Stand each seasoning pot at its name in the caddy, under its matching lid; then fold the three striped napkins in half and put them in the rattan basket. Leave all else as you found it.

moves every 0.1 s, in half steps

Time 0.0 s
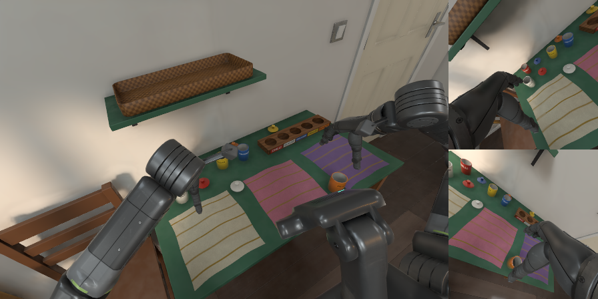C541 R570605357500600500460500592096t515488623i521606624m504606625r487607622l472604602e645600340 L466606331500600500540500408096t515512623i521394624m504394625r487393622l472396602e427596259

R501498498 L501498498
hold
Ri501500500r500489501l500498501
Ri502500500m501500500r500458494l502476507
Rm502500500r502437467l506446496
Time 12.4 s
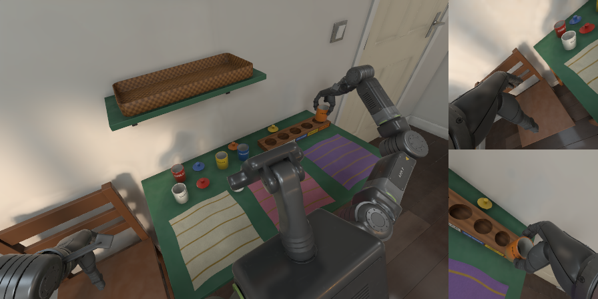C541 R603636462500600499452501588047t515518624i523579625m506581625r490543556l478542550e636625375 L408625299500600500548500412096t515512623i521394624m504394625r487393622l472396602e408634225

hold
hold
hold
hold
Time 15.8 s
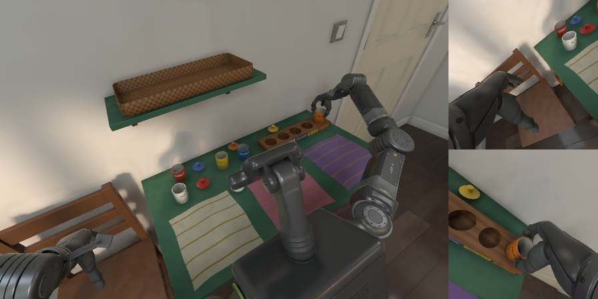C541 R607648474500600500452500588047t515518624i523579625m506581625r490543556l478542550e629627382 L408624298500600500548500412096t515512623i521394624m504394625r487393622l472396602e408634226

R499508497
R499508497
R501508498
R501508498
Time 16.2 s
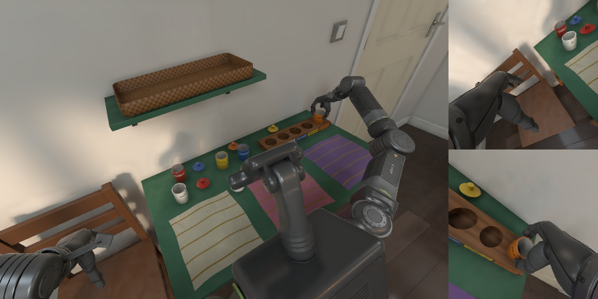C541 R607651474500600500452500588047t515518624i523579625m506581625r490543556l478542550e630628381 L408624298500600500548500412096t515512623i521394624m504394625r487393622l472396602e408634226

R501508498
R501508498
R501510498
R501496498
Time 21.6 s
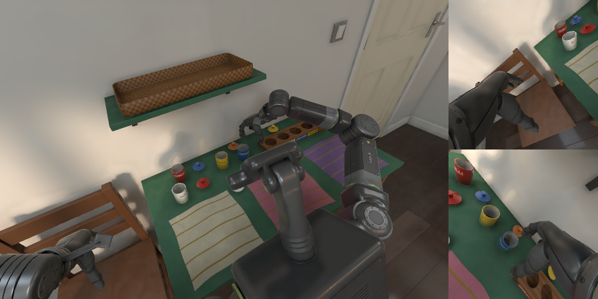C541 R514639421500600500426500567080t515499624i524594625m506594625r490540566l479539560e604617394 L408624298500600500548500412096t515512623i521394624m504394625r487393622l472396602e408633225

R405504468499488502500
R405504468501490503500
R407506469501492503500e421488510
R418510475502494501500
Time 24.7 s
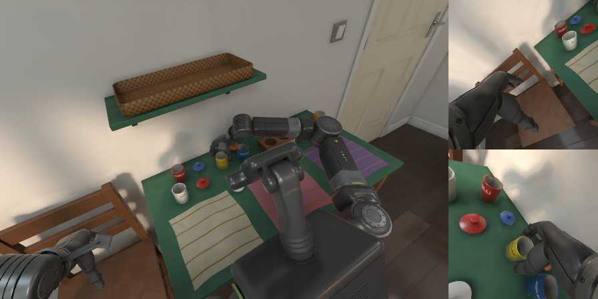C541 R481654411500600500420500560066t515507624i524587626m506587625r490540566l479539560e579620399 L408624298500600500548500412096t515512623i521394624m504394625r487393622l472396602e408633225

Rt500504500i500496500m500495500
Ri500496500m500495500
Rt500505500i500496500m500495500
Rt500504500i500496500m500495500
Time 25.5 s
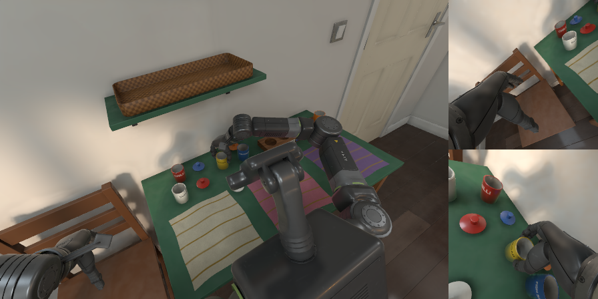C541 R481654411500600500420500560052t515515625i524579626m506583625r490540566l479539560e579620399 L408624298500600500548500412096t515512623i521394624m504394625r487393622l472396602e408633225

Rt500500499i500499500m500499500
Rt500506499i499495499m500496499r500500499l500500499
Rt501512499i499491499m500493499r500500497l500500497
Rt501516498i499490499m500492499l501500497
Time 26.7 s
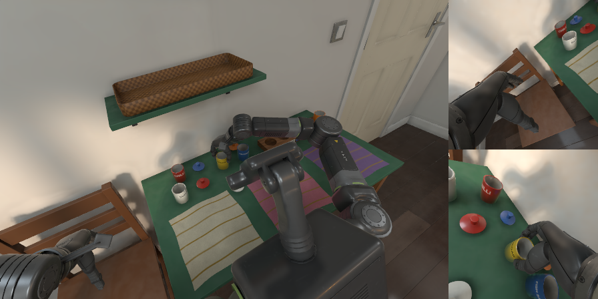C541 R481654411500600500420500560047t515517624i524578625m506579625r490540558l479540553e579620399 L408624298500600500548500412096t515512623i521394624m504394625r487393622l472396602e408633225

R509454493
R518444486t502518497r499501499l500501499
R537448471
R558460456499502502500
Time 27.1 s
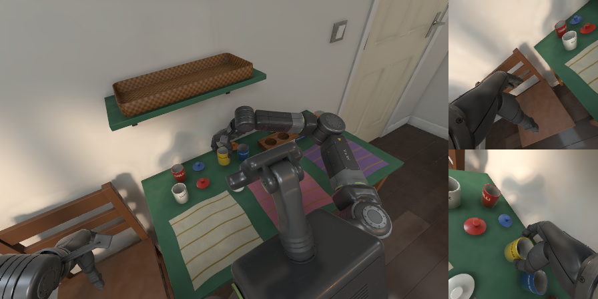C541 R484644408500600500420500560047t515517624i524578625m506579625r490541557l478541552e581616398 L408624298500600500548500412096t515512623i521394624m504394625r487393622l472396602e408633225

R573478449500504500500r500501499e561486491
R578490453500504500500e566490489
R584496470498506499500
R588496493498506499500
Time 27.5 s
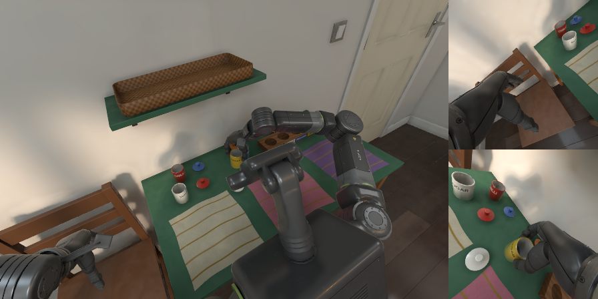C541 R499642399499600500422499562047t515517624i524578625m506579625r490542556l478542551e594615396 L408624298500600500548500412096t515512623i521394624m504394625r487393622l472396602e408634226

R591494514498506499500
R590496528500504500500
R587498536500506500500
R584496537500506500500e571518472
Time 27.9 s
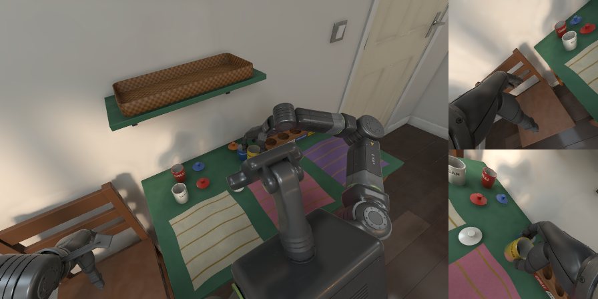C541 R516641404499600500424499565047t515517624i524578625m506579625r490542556l478542551e611619392 L408624298500600500548500412096t515512623i521394624m504394625r487393622l472396602e408634226

R583496541498506499500e565516469
R583496547e562518468
R577496551500504500500e549518472
R573498556501506498500e542518475
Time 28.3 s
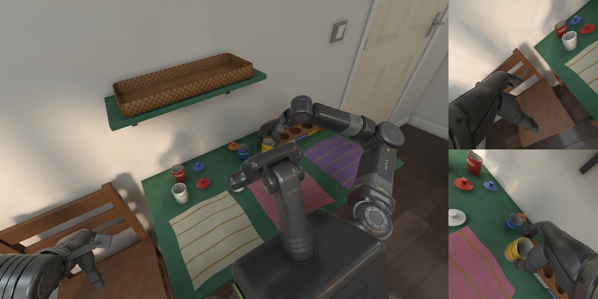C541 R533641413499600500426499567047t515517624i524578625m506579625r490542556l478542551e623622385 L408624298500600500548500412096t515512623i521394624m504394625r487393622l472396602e408634226

R571498560501506498500e534516479
R571496561500506500500e529514479
R569496561500506500500e526512482
R570494563e518508486
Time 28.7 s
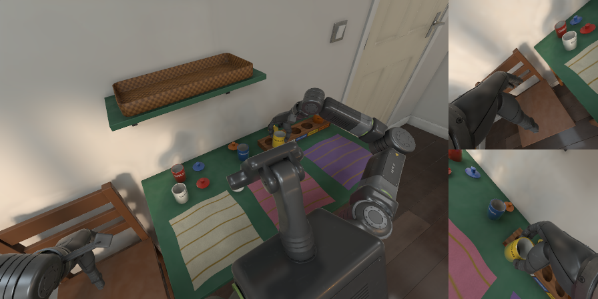C541 R545641424499600499429500570047t515517624i524578625m506579625r490542556l478542551e630625381 L408624298500600500548500412096t515512623i521394624m504394625r487393622l472396602e408633226

R569498561501504498500e515508489
R569496561502506501500
R569496561502506501500
R569496561
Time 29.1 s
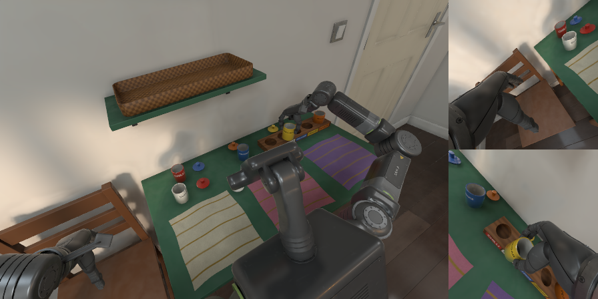C541 R560641438499600500431500573047t515517624i524578625m506579625r490542556l478542551e633627378 L408624298500600500548500412096t515512623i521394624m504394625r487393622l472396602e408634226

R569496561501504498500
R571496561501506498500
R569496561500506500500
R569496561500506500500
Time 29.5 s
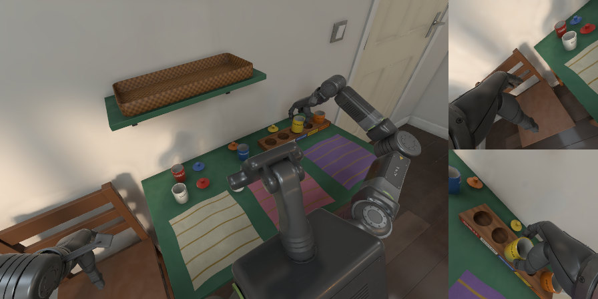C541 R574641451500600499434500575047t515517624i524578625m506579625r490542556l478542551e633628379 L408624298500600500548500412096t515512623i521394624m504394625r487393622l472396602e408634226

R568498558502506501500e490492509
R565500555503506499500e488490508
R557504546
R543510534501504498500
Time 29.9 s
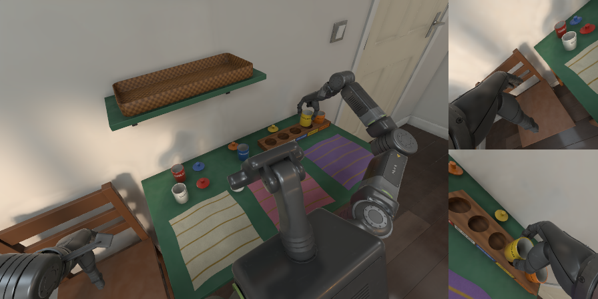C541 R587641462500600500436500577047t515517624i524578625m506579625r490542556l478542551e630626381 L408624298500600500548500412096t515512623i521394624m504394625r487393622l472396602e408633225

R526518521
R510518508
R503510499502500501500
hold
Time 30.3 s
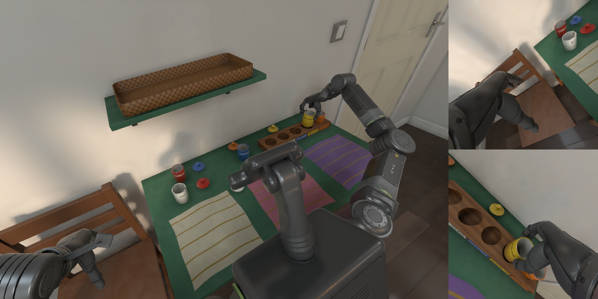C541 R590645465500600500437500578047t515517624i524578625m506579625r490542556l478542551e630627381 L408624298500600500548500412096t515512623i521394624m504394625r487393622l472396602e408633225

hold
hold
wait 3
R497496497
hold
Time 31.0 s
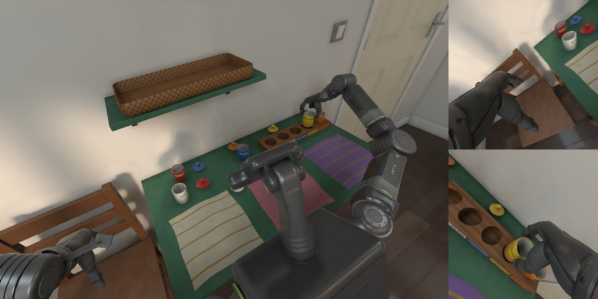C541 R590645465500600500437500578047t515517624i524578625m506579625r490542556l478542551e631627381 L408624298500600500548500412096t515512623i521394624m504394625r487393622l472396602e408633225

hold
hold
hold
R501502498
R501506498
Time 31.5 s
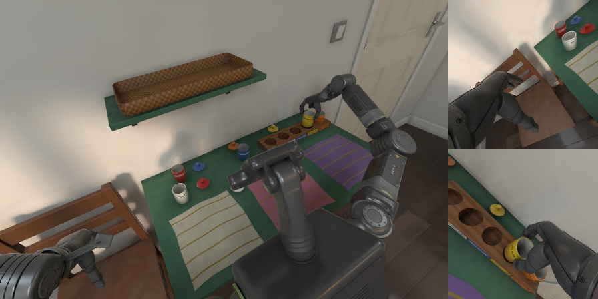C541 R590646465500600500437500578047t515517624i524578625m506579625r490542556l478542551e631628381 L408624298500600500548500412096t515512623i521394624m504394625r487393622l472396602e408633225

R501508498
R501508498
R501508498
R499508497
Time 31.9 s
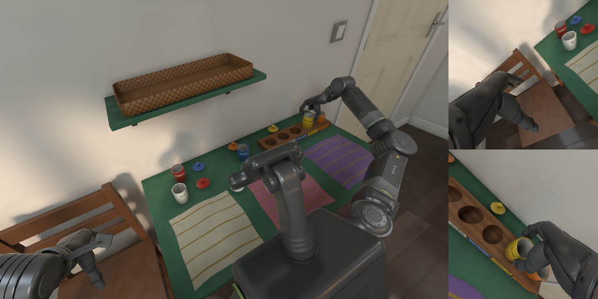C541 R590648465500600500437500578047t515517624i524578625m506579625r490542556l478542551e631628380 L408624298500600500548500412096t515512623i521394624m504394625r487393622l472396602e408633225

R499508497
R501510498
R501510498
R501508498
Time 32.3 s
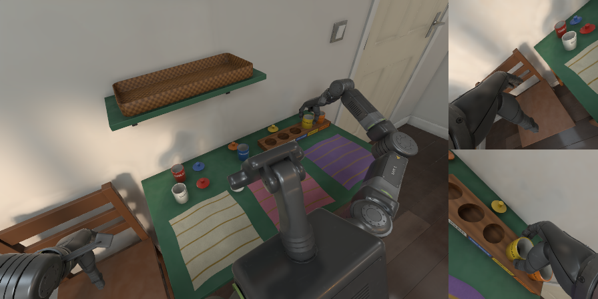C541 R590650465500600500437500578047t515517624i524578625m506579625r490542556l478542551e632629380 L408624298500600500548500412096t515512623i521394624m504394625r487393622l472396602e408633225

R501508498
R501508498
R501508498
R501510498
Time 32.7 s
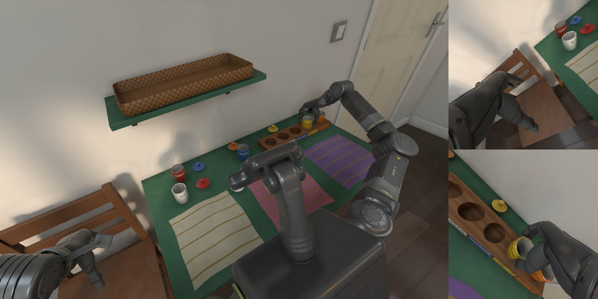C541 R590652465499600500437499578047t515517624i524578625m506579625r490542556l478542551e632630379 L408624298500600500548500412096t515512623i521394624m504394625r487393622l472396602e408633225

R501496498
hold
hold
hold
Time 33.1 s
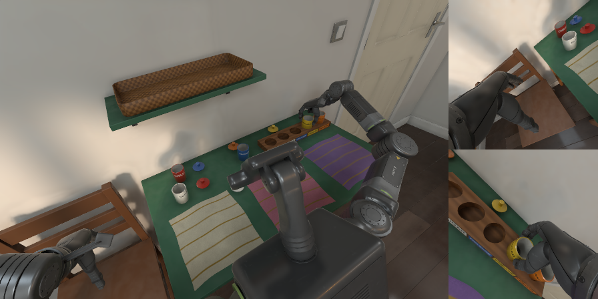C541 R590652465500600500437500578047t516517624i524578625m506579625r490542556l478542551e632630379 L408624298500600500548500412096t515512623i521394624m504394625r487393622l472396602e408633225

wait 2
R501498498t500512498i498493499m500495498r500501500
Rt500504500i500498500m500498500r500501500
Rt500499500i500501500m500501500r500499500
Rt500499500i500501500m500501500r500499500
Rt500498500i500502500m500502500
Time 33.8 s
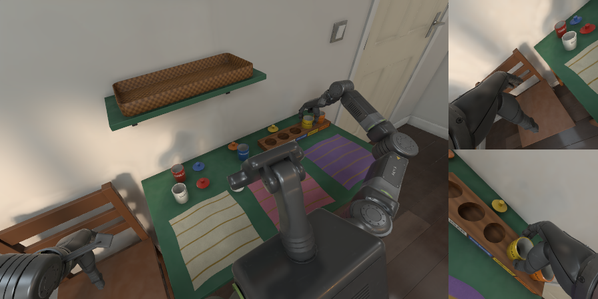C541 R590652465500600500437500578050t515515625i524579626m506580625r490542556l478542551e632630379 L408624298500600500548500412096t515512623i521394624m504394625r487393622l472396602e408633225

Rt500498500i500502500m500502500
Rt500494500i500506500m500506500r500500502l500499501
Rt500489500i500510500m500510500r500500504
Rm500507500r500499503l501498505
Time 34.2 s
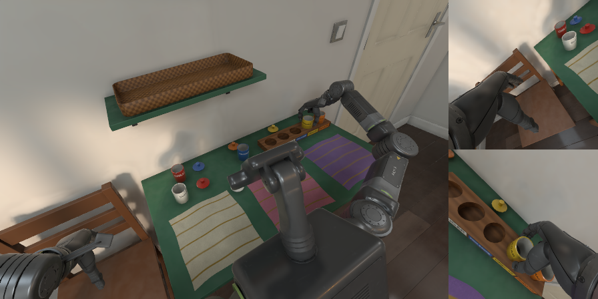C541 R590652465500600500437500578064t515508625i524587626m506587625r490542558l478541552e632630379 L408624298500600500548500412096t515512623i521394624m504394625r487393622l472396602e408633225

Rt500495500i499504500r500499506l501499504
hold
Rr500500504l500500502
hold
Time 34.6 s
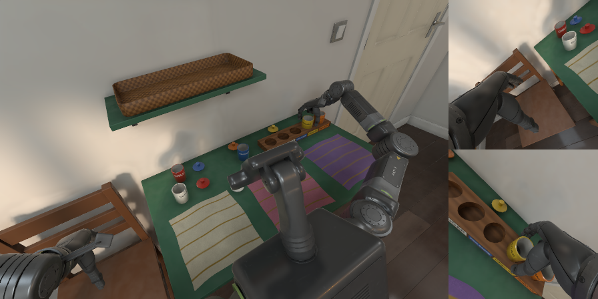C541 R590652465500600500437500578072t515503625i523591626m506590625r490541565l479539557e632630379 L408624298500600500548500412096t515512623i521394624m504394625r487393622l472396602e408633225

Rr500500502l500500502
Rl500500502
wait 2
R501484498
R501468498t500498500i500501500m500502500
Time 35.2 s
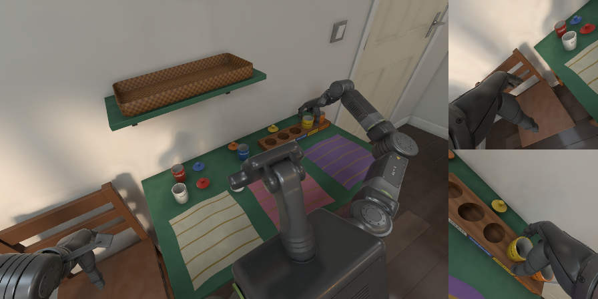C541 R590651465500600500437500578072t515503625i523591626m506590625r490540566l478539559e632630379 L408624298500600500548500412096t515512623i521394624m504394625r487393622l472396602e408633225

R497444497
R488432493i500502500
R459440478i500501500
R433458463498498499500
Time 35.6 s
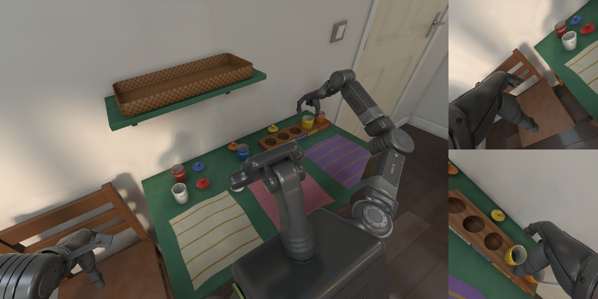C541 R585639462499600500437500578076t515502625i524592626m506592625r490540566l478539559e629626382 L408624298500600500548500412096t515512623i521394624m504394625r487393622l472396602e408633225

R412480451
R406492449500496500500m500501500e494496504
R405500446e494494504
R403498446500496500500
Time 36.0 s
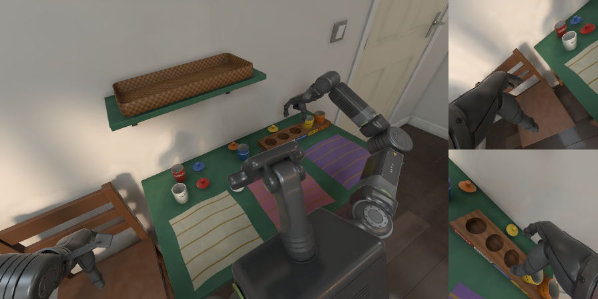C541 R566638452500600500436500577076t515501625i524592626m506593625r490540566l478539559e628625382 L408624298500600500548500412096t515512623i521394624m504394625r487393622l472396602e408633225

R405500446
R404502448500496500500t500499500i500501500
R406502449
R402500447499496502500e464490522
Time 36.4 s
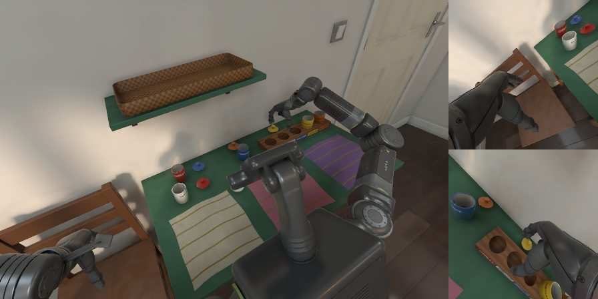C541 R547639442500600500434500575077t515501625i524593626m506593625r490540566l478539559e623625386 L408624298500600500548500412096t515512623i521394624m504394625r487393622l472396602e408633225

R404498448499496502500e459484523
R405500446e455482523
R405500446500496500500
R404502448
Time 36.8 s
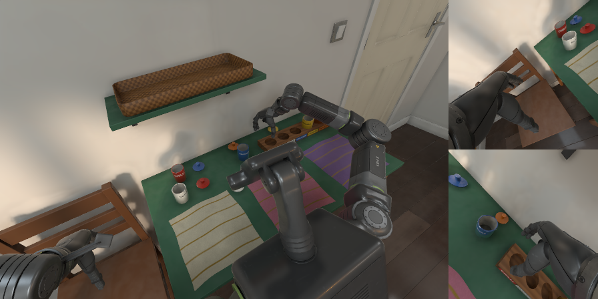C541 R530639433500600500433500574078t515500625i524593626m506593625r490540566l478539559e614622390 L408624298500600500548500412096t515512623i521394624m504394625r487393622l472396602e408634226

R404504450500496500500
R411508453
R424512462e444490517
R439516470e454492512
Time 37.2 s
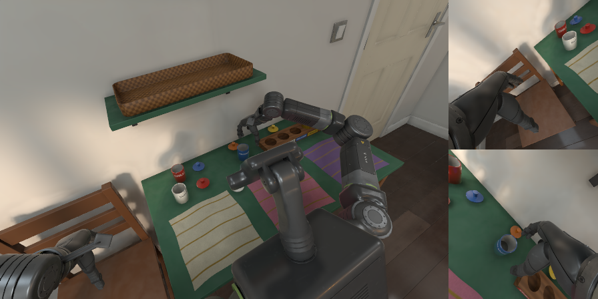C541 R511641424501600500431501573078t515500625i524593626m506593625r490540566l478539559e602619395 L408624298500600500548500412096t515512623i521394624m504394625r487393622l472396602e408633225

R458516482
R471512487
R487504495
R497500497
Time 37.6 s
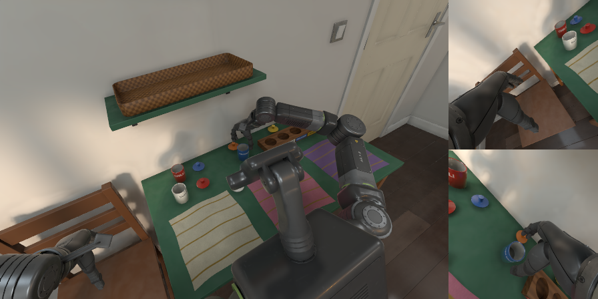C541 R504643421500600500431500573078t515500625i524593626m506593625r490540566l478539559e597619396 L408624298500600500548500412096t515512623i521394624m504394625r487393622l472396602e408634226

hold
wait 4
R504498501
hold
R504498501
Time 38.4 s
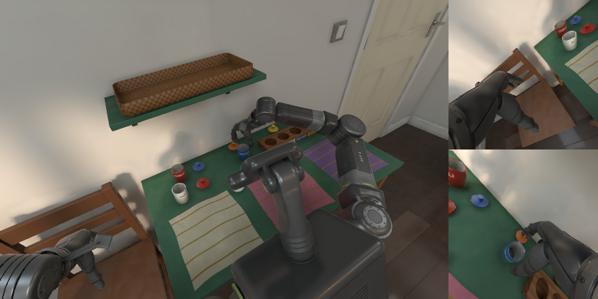C541 R505644422500600500431500573078t515500625i524593626m506593625r490540566l478539559e597619396 L408624298500600500548500412096t515512623i521394624m504394625r487393622l472396602e408634225

hold
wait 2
R503506499t500502500m500499500
R503514499t500506500i500498500m500496500r500500498l501500499
R503526499t499500500i500501500m500499500r500499500l501500500
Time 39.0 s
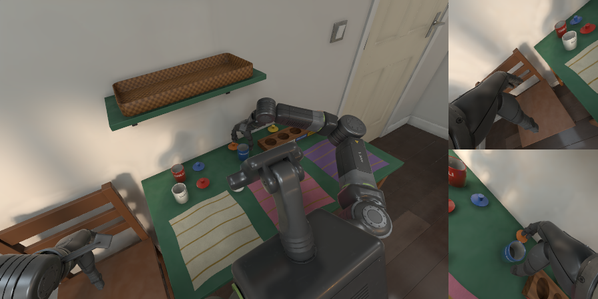C541 R505645422500600500431500573074t515503625i524593626m506591625r490541566l479539559e597620396 L408624298500600500548500412096t515512623i521394624m504394625r487393622l472396602e408634225

R503532499t500505500i500497500m500497500r500500499
R503534499501498503500t500501500i500499500m500499500r500500501l500500501
R503532499i500501500
R503524499t500506500i500497500m500495500r500500499l500500499
